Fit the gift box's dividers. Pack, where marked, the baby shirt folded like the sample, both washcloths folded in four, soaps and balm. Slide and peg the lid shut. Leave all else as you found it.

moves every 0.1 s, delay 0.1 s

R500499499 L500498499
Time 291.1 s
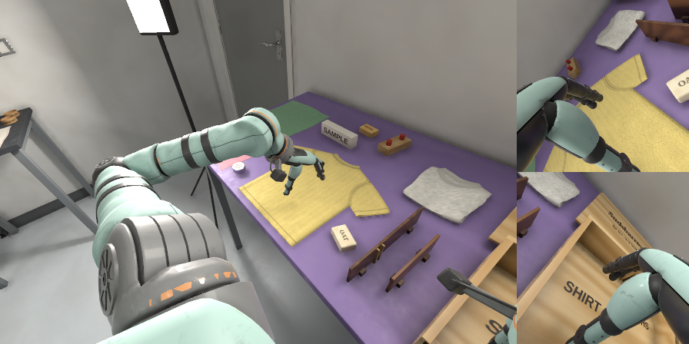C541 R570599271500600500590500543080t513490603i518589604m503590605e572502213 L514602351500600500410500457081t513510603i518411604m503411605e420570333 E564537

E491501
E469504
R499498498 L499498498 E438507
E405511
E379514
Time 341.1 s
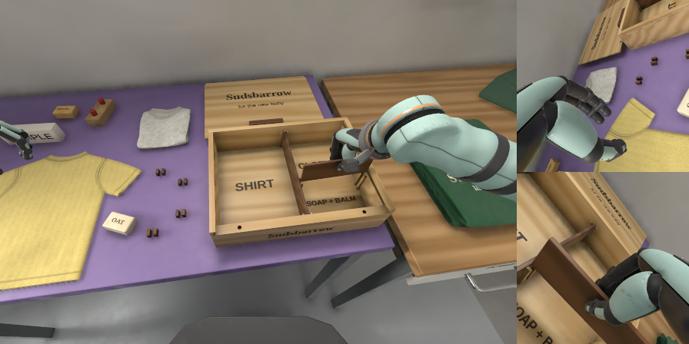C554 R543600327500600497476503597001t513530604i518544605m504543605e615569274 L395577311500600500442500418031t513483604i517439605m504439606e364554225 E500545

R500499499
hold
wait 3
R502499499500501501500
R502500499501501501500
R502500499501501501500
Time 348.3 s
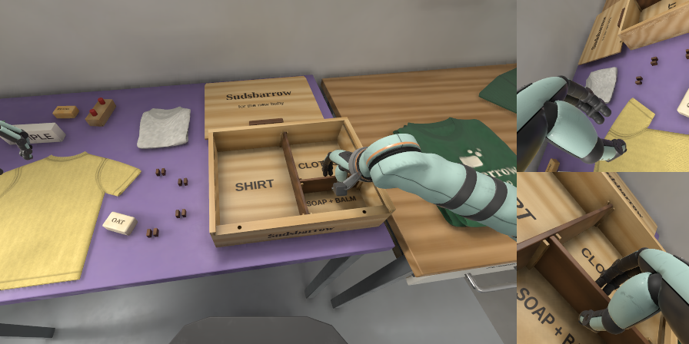C554 R543616327498600498477501597031t513518605i517561605m504561605e615579269 L395577311500600500442500418031t513483604i517439605m504439606e364554225 E500545

R501498499
R501493499
R500487499
R500480499
R501474499
R501470499
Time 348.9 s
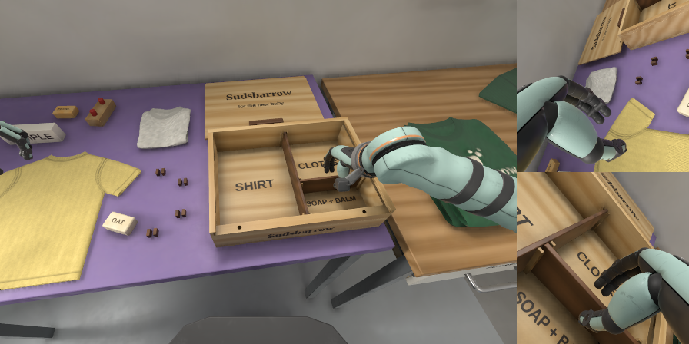C554 R543609327498600498477501597031t513518605i517561605m504561605e615574271 L395577311500600500442500418031t513483604i517439605m504439606e364554225 E500545

R502468499
R506468498500497500500
R512470496500494500500
R520475495501491500500
R525478494501488500500
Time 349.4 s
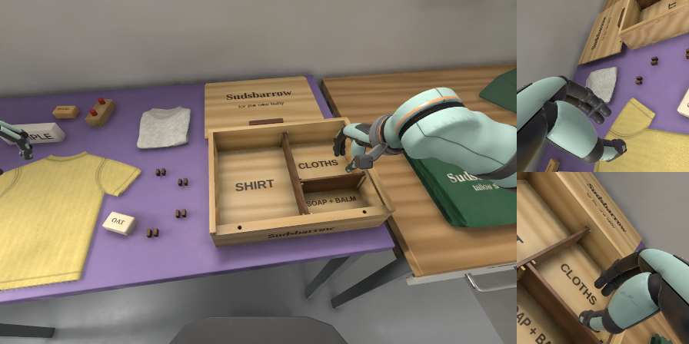C554 R547593326499600499471501596031t513518605i517561605m504561605e621563269 L395578311500600500442500418031t513483604i517439605m504439606e364554225 E500545

R527480493500487500500
R527481493500487499500
R524482494501488499500e512488478
R521484495501490500500
R517488496500492500500
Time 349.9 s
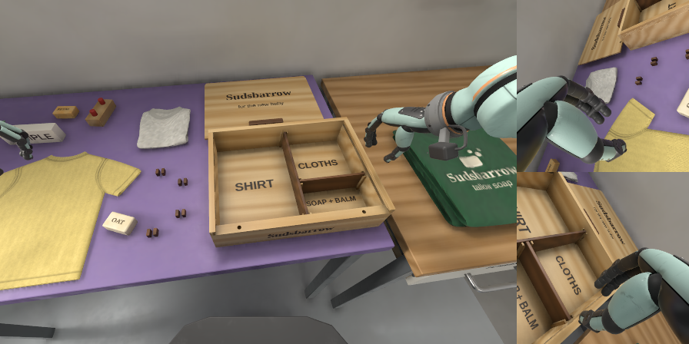C554 R560583323499600500450500586031t513518605i517561605m504561605e629554256 L395578311500600500442500418031t513483604i517439605m504439606e363554225 E500545

R512491497500494499500
R506494498
R502498499500499500500
R501499499
hold
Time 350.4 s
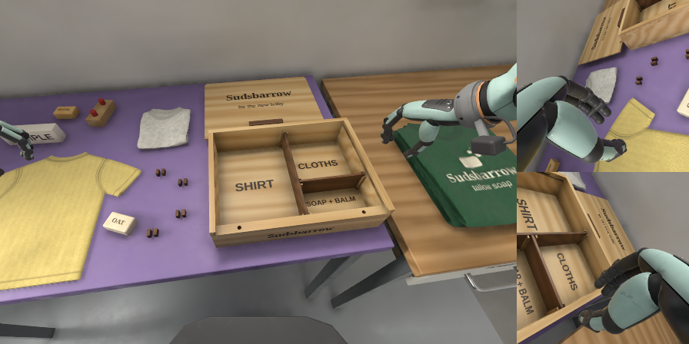C554 R565581323500600500443500582031t513518605i517561605m504561605e630552253 L395578311500600500442500418031t513483604i517439605m504439606e363554225 E500545

hold
B499504501
B498512502
B496521503
B494530505
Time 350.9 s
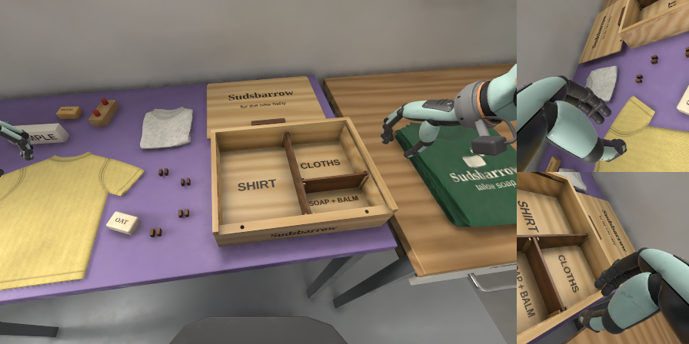C554 R564581322499600500443499582031t513518605i517561605m504561605e628552253 L394577311499600499442499418031t513483604i517439605m504439606e361554225 E500545

B493537506
B492544507
B490550508
B489556509
B489560510
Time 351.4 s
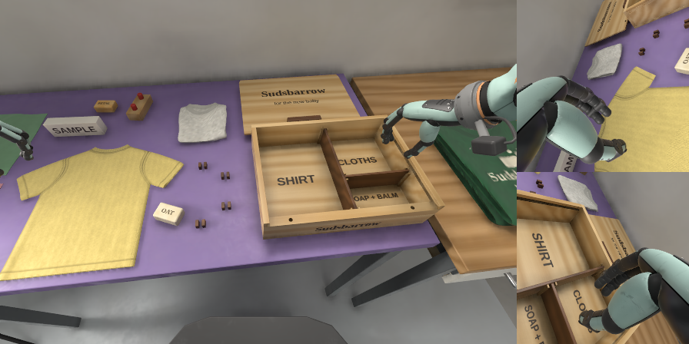C554 R564581322499600500443500582031t513518605i517561605m504561605e629552253 L395577311500600500442499418031t513483604i517439605m504439606e363554225 E500545

B488564510
B487566511
B487567511
B487567511
B487566511
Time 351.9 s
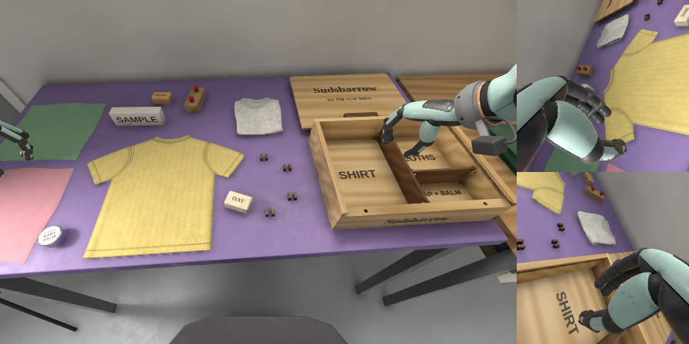C554 R565580323500600500443500582031t513518605i517561605m504561605e630552253 L395578311500600500442500418031t513483604i517439605m504439606e364554225 E500545

B487564510
B488560510
B489556509
B491550508
B492544507
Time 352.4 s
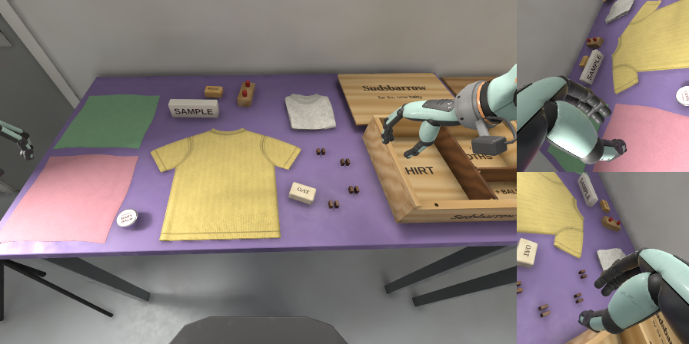C554 R565580323500600500443500582031t513518605i517561605m504561605e634552254 L395578311500600500442500418031t513483604i517439605m504439606e367554227 E500545

B493538506
B494530505
B496521504
B497513502
hold
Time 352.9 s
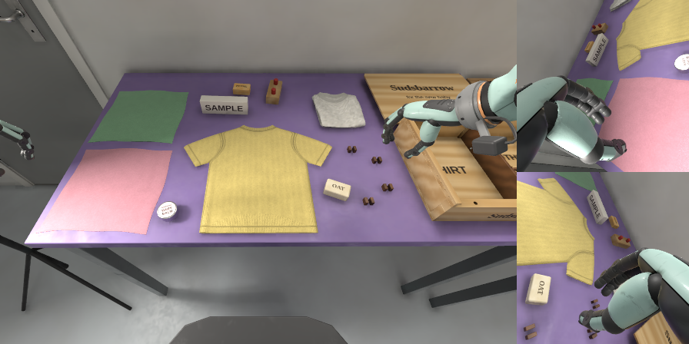C554 R565580323500600500443500582031t513518605i517561605m504561605e631552253 L396578311500600500442500418031t513483604i517439605m504439606e365553226 E500545

hold
hold
hold
hold
hold
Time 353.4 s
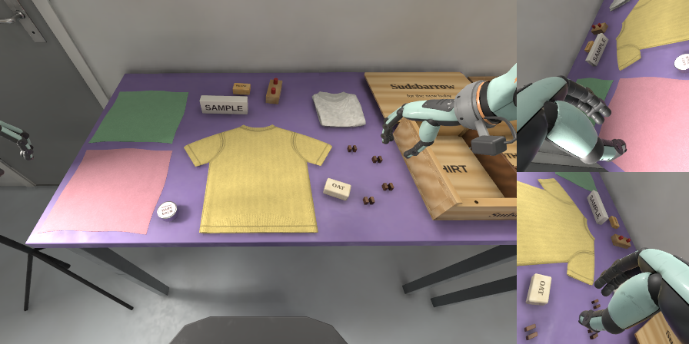C554 R564581323500600500443500582031t513518605i517561605m504561605e629552253 L395578311500600500442500418031t513483604i517439605m504439606e363554225 E500545

hold
hold
R500499499t500501500i500499500m500499500 L502498500
R494501498500498500500t500502500 L505500503500501500500
R487503496500496500500t500510498i500494499m500497499 L509503506500503500500
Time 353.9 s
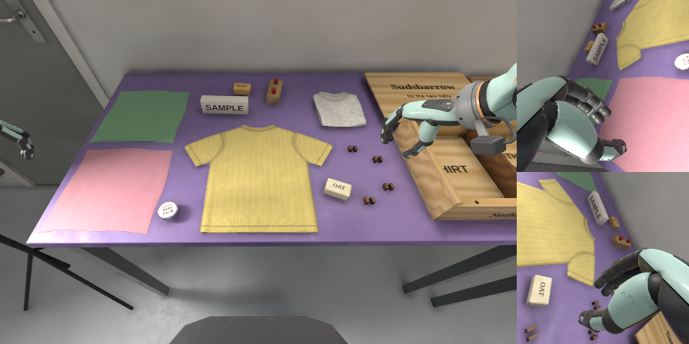C554 R564581323500600500443500582030t513518605i517561605m504560605e630552254 L395578312500600500442500418031t513483604i517439605m504439606e363554226 E500545

R479505494500493500500t500503500i500498500m500498500 L514506510500504500500
R473506493500491500500t500507498i500496499m500498499 L518508514500505500500
R468508492500489500500t501514496i500491498m500494499 L521510517501507500500
R465509491500488500500t500501500i500499500m500499500 L524511518501507500500
R464509490500488501500t500505499i500496500m500498500 L525511519500507499500
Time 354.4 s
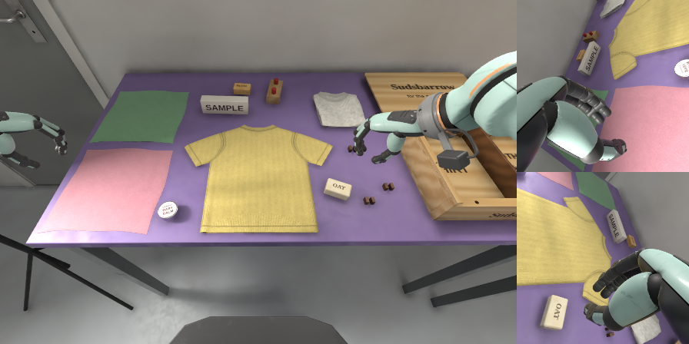C554 R550585319500600500430500572012t513530602i517553604m504556604e626558261 L404583319500600499434499425031t513483604i517439605m504439606e364549234 E500545

R464509491500488501500t499491503i500505502m500502501 L524510519501508499500
R463509491500488501500i500503501e479520524 L525510519501508500500
R463508491500488500500e477520524 L526511520501507500500
R464509490500488500500t500496500 L525511520501507500500
R464509490500489501500 L525511519500507500500
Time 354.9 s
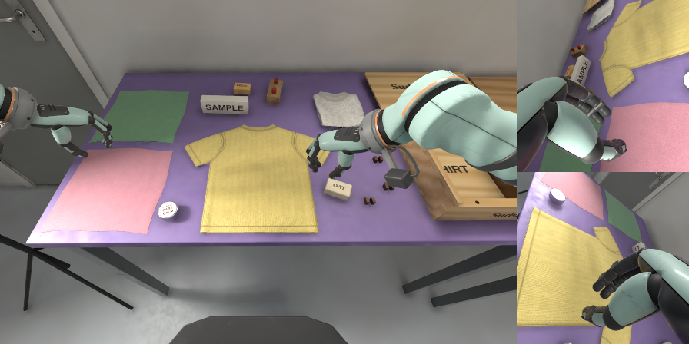C554 R527591314501600500415501552022t512522605i517557606m504557605e612569277 L419591331499600500423499436031t513483604i517439605m504439606e369559254 E500545

R464509491500489501500 L525511519500507499500
R464509491501488501500 L525510519501507500500
R464509490501488501500 L525510519501508500500
R464509491500488500500e468515516 L525511519501508500500
R464509491500488500500 L525511519501507500500
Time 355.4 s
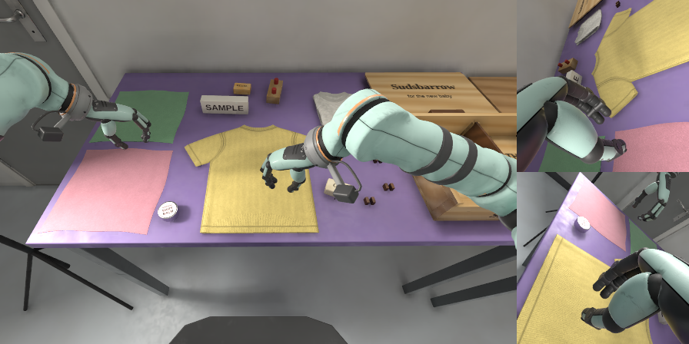C554 R507597310500600500405500531023t512521604i517557606m504557605e596576287 L433598343500600499415499448031t513483604i517439605m504439606e379568270 E500545

R464508491500488501500 L525511519501507500500
R464508490500488501500 L525511519501507500500
R465509490500489500500 L524510519501507500500
R465511491500489500500 L525511519501507500500
R466512491501489501500e466513503 L524513517501506500500
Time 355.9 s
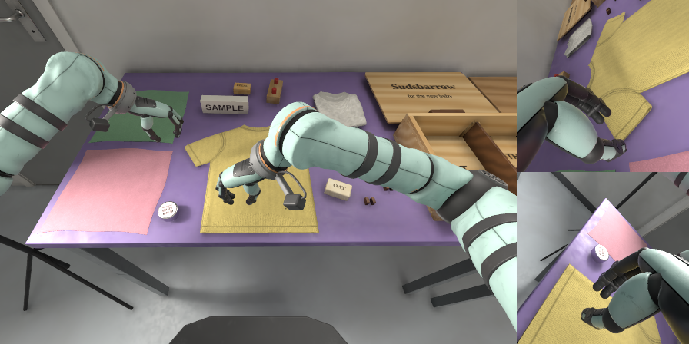C554 R486603305501600500400501509023t512521604i517557606m504557605e578580294 L447605354500600500408500460031t513483604i517439605m504439606e393574282 E500545

R470518492501491501500e470518497 L522517515500505500500
R475525494500495501500 L519522512500504500500
R481527496500498501500 L514524507501502500500
R488526497 L509523503
R492521498 L506518501
